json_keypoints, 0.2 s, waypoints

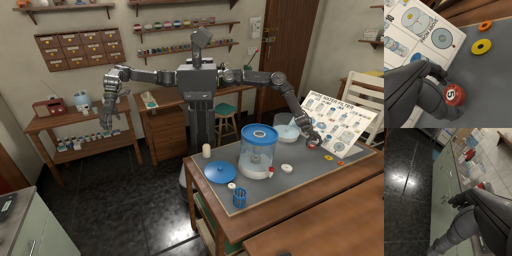R 611 -354 1133, 1 0 -100, 100 0 1, 81, tips 13 -10 103, 18 89 104, 3 90 105, -11 90 102, -24 88 86. L 281 748 791, 0 0 -100, 3 -100 0, 51, tips 13 -7 104, 20 -72 105, 6 -71 105, -9 -34 56, -18 -33 50. Base. Camera 1363 163 1570, -84 -15 -52, -13 99 -7
{"right": {"points": [609.7, -353.5, 1253.3, 560.5, -353.8, 1132.8, 661.1, -353.7, 1133.8], "thumb": [12.5, -10.4, 103.3], "index": [17.7, 89.0, 104.3], "middle": [3.3, 89.6, 105.3], "ring": [-10.5, 89.9, 102.2], "little": [-23.7, 87.8, 85.8]}, "left": {"points": [281.1, 748.1, 910.9, 282.2, 712.2, 791.0, 280.2, 783.4, 790.8], "thumb": [12.8, -7.4, 104.1], "index": [19.8, -71.5, 105.3], "middle": [5.6, -71.1, 105.1], "ring": [-8.9, -33.5, 55.5], "little": [-18.2, -32.9, 50.3]}, "base": [0.0, 0.0, 0.000]}

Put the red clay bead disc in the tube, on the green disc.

{"right": {"points": [611.2, -354.1, 1253.1, 560.7, -354.2, 1133.2, 661.3, -354.2, 1133.0]}, "left": {"points": [280.5, 748.5, 908.8, 281.4, 716.6, 788.9, 279.7, 780.1, 788.8], "thumb": [12.7, -11.8, 104.6], "index": [19.9, -66.5, 105.3], "middle": [5.6, -66.1, 105.0], "ring": [-8.0, -33.8, 54.9], "little": [-17.8, -32.9, 50.8]}, "base": [-0.1, 0.2, 0.000]}
